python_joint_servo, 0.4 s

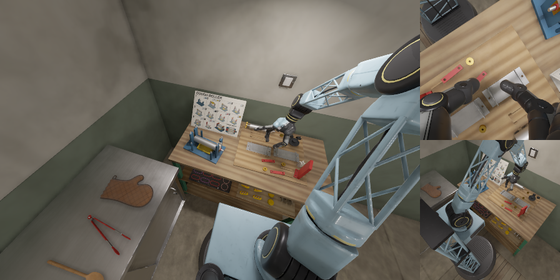R joints 19 35 18 107 3 54 -57, 637 18 1078, -22 22 -95, 62 78 3, 35, tips 0 -30 176, 30 125 157, 0 28 179, -30 121 160. Torso joints 632. Base. Head 17 52. Camera 13 248 1775, 59 17 -79, 29 -96 1
arm.servo_j([0.334, 0.604, 0.313, 1.860, 0.052, 0.938, -0.992])
arm.gripper.move(0.035)
arm.move_thumb(0.000, -0.030, 0.176)
arm.move_index(0.030, 0.125, 0.157)
arm.move_middle(0.000, 0.028, 0.179)
arm.move_ring(-0.030, 0.121, 0.160)
torso.move(0.632)
base.move(0.000, 0.000, 0.000)
head.move(0.289, 0.901)

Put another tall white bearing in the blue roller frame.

arm.servo_j([0.475, 0.670, 0.248, 1.739, 0.066, 1.031, -1.044])
arm.move_thumb(0.000, -0.029, 0.176)
arm.move_index(0.030, 0.124, 0.157)
arm.move_middle(0.000, 0.027, 0.179)
arm.move_ring(-0.030, 0.125, 0.157)
head.move(0.287, 0.901)
